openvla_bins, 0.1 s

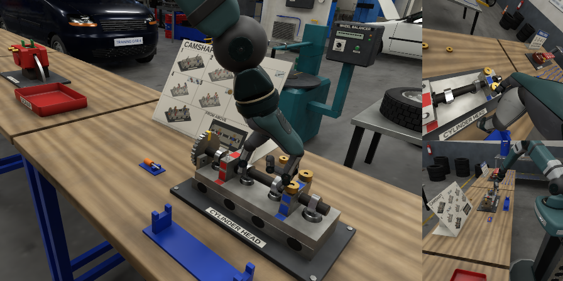R 93 64 537, -27 80 54, 94 35 -4, 38, tips 15 10 124, 14 82 125, 6 44 74. Base. Camera 1279, 7 -89 -45

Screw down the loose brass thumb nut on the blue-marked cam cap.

135 127 132 128 126 127 104 128 128 128 128 128 128 128 128 128 128 128 128
